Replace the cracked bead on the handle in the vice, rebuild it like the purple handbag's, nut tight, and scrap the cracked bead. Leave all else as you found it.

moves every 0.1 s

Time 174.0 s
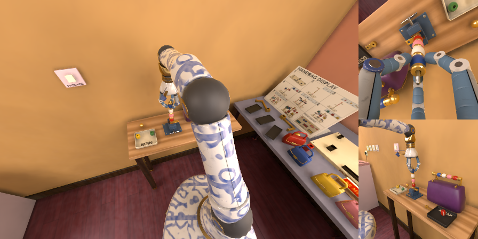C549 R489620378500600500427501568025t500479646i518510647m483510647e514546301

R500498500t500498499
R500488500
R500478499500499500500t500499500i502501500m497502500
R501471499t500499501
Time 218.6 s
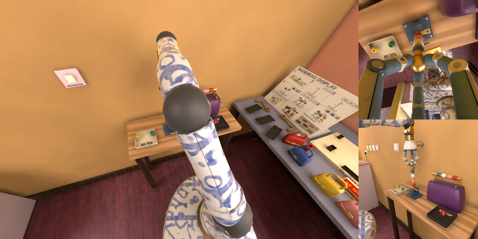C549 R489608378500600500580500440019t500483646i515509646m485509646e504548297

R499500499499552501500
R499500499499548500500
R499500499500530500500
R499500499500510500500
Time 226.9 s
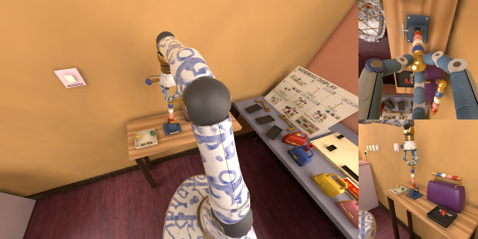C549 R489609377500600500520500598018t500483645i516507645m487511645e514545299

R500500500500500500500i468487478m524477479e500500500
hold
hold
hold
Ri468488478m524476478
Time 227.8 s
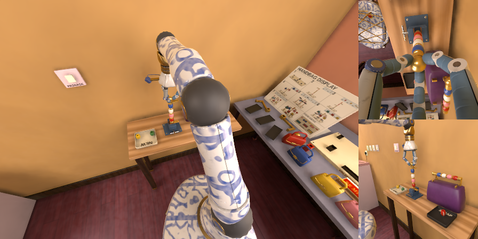C549 R489609377500600500538500592018t500483645i516507645m487511645e514545299

R500499500500530500500
R500500500500522500500
R500500500500510500500
Ri466491478m522474479
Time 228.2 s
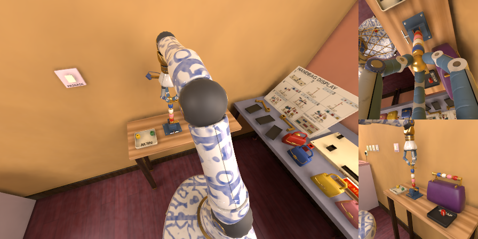C549 R489609378501600500560500580018t500483645i516506646m487510645e512545299

hold
Rt501521488i467490478m522475479
Rt500511495i484494492m512489492
R500500500500502500500t500499500i500500501m501500500
Ri501501500m499500500
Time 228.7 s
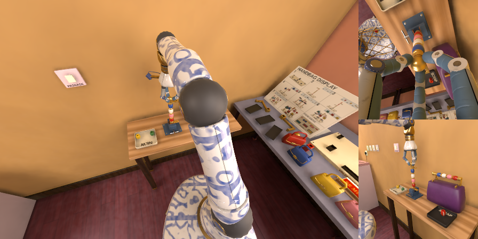C549 R489608378501600500561500579021t500481646i518506646m487512645e512545300

R499500500t500499500m498500500
R500500500500501500500t500499499i501502499m498500499
R500500500t500497500i502502500m497500500
Rt500489500i509507500m489503500
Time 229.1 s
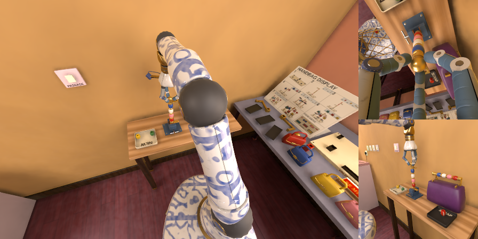C549 R489609378501600500561500579026t500479645i520508646m484513645e512545299

Rt500484501i512510501m483506501
R500494500t500481501i515511500m481508501
R501485499500499500500t500481501i516511500m482509501
R501478498t500482500i516510500m484509500
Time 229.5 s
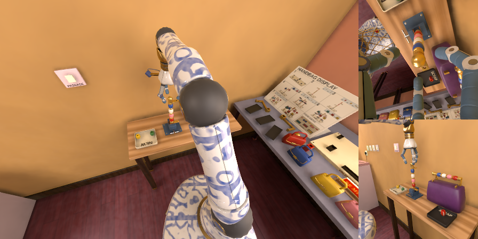C549 R489604377501600500561500579069t500456647i536520646m464521647e513545299

R501475496t500489500
R504477489
R509480479
R513482470t500499500
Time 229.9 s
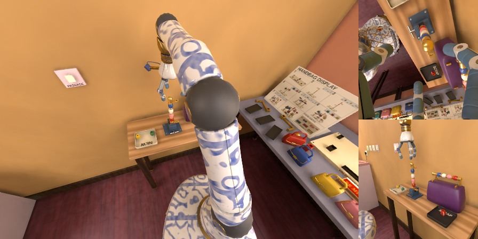C549 R492594371500600500561500579088t500448646i545526647m455526646e516542295

R515485467500500500500
R513489471
R509492479
R505496489499500500500
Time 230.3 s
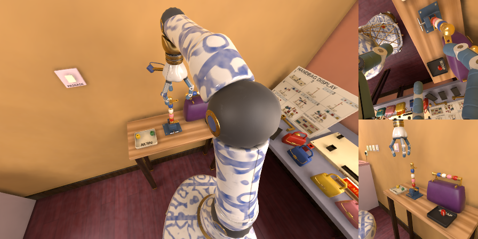C549 R497590360500600501561499580088t500448646i545526647m455526646e523536283

hold
R500499499
hold
R500500500
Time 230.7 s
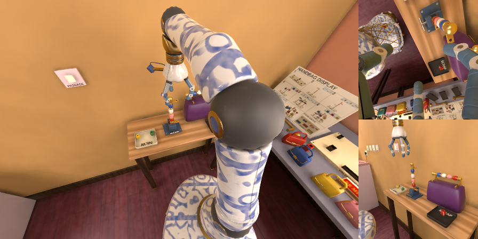C549 R497590359500600500561500580088t500448646i545526647m455526646e524536282

hold
hold
hold
hold
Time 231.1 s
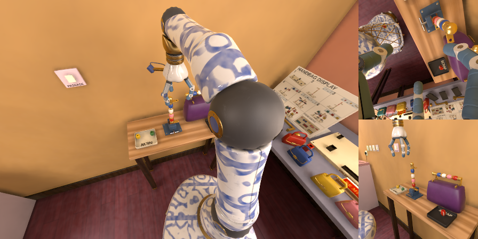C549 R497590359500600500561500580088t500448646i545526647m455526646e524536282

hold
hold
hold
hold
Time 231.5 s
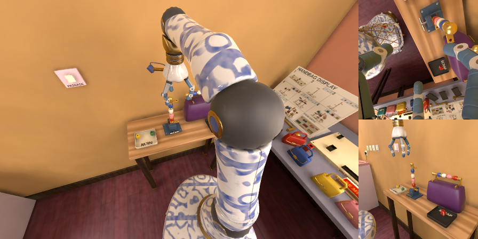C549 R497590359500600500561500580088t500448646i545526647m455526646e524536282

done
